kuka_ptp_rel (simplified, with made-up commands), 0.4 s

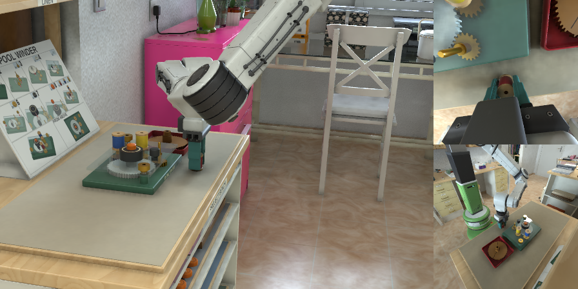R joints -58 51 113 114 -46 -89 -64, 613 -93 31, 0 0 -100, 0 -100 0, 31. Torso joints 513. Base. Camera 281 1294 554, 19 -93 -32, -98 -21 3

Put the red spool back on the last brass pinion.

PTP_REL {A1 0.02, A2 0.52, A3 -0.88, A4 1.19, A5 -0.80, A6 -1.11, A7 -0.32}
GRIP(0.7)
